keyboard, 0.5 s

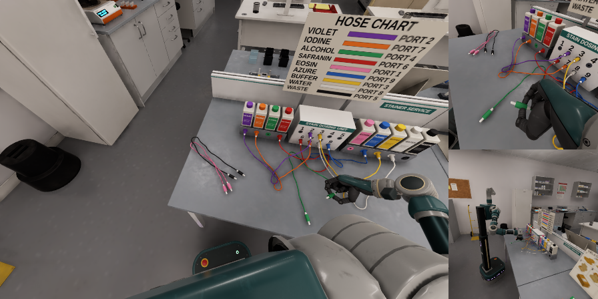R 404 614 195, -39 88 -28, -38 12 92, 2, tips 18 34 106, 18 58 107, 7 45 63, -10 43 56, -22 42 51. Base. Head -15 56. Camera 1514, 0 83 56, 100 0 0

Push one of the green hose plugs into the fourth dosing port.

> d8 r5 w14 k3 e31 x2
